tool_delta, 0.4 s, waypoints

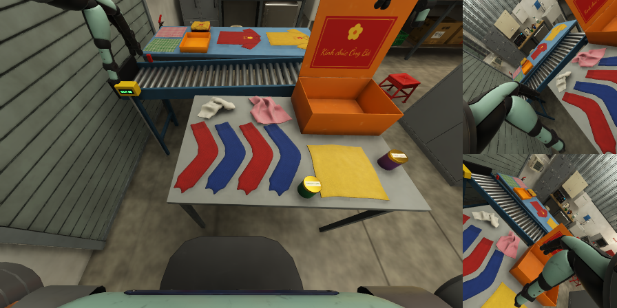R 280 77 346, 0 100 0, 0 0 100, 81, tips 13 -10 103, 18 89 104, 3 90 105. L -185 134 288, 0 100 0, 0 0 -100, 81, tips 13 10 103, 18 -89 104, 3 -90 105. Base. Head 0 49. Camera 584, 0 83 56, 100 0 0

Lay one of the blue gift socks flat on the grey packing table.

R499505603501500500500 L501495601498500500500 B500500500 E500500
